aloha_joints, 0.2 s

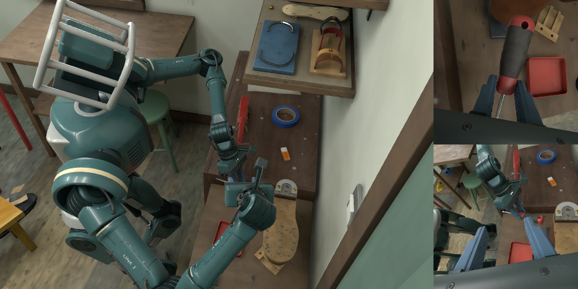R joints 58 42 -22 101 -66 100 -34, 425 -161 382, -10 79 -61, 100 8 -6, 52. L joints 80 32 -98 114 -123 59 63, 435 7 124, 32 -36 -87, -50 -85 16, 26. Torso joints 390. Base. Camera 367 -731 1186, -1 65 -76, 100 2 0
[1.394, 0.551, -1.712, 1.996, -2.149, 1.030, 1.098, 0.24, 1.015, 0.740, -0.380, 1.761, -1.155, 1.750, -0.598, 0.47, 0.390, 0.000, 0.000, 0.000]

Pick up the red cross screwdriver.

[1.417, 0.651, -1.678, 2.082, -2.075, 0.789, 0.813, 0.01, 1.099, 0.717, -0.598, 1.710, -1.168, 1.774, -0.708, 0.47, 0.390, 0.000, 0.000, 0.000]
